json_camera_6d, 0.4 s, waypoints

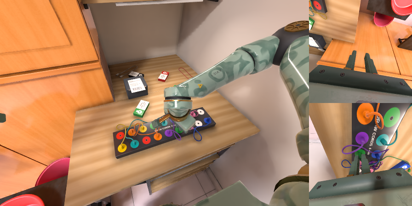R 107 100 496, 20 54 82, -62 -58 53, 8. L -377 38 265, -17 25 95, -94 25 -24, 26. Base. Head -20 47. Camera 485, 0 -69 -73
{"right": {"position": [0.107, 0.100, 0.496], "rotation": [-0.760, 0.614, -0.214, -0.618, -0.580, 0.531], "gripper": 0.008}, "left": {"position": [-0.377, 0.038, 0.265], "rotation": [0.294, 0.935, -0.197, -0.940, 0.245, -0.237], "gripper": 0.026}, "base": [0.000, 0.000, 0.000], "head": [-0.351, 0.816]}

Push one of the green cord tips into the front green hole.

{"right": {"position": [0.109, 0.108, 0.505], "rotation": [-0.758, 0.617, -0.211, -0.619, -0.579, 0.530], "gripper": 0.000}, "left": {"position": [-0.376, 0.037, 0.265], "rotation": [0.295, 0.936, -0.194, -0.940, 0.247, -0.238], "gripper": 0.026}, "base": [0.000, 0.000, 0.000], "head": [-0.351, 0.816]}
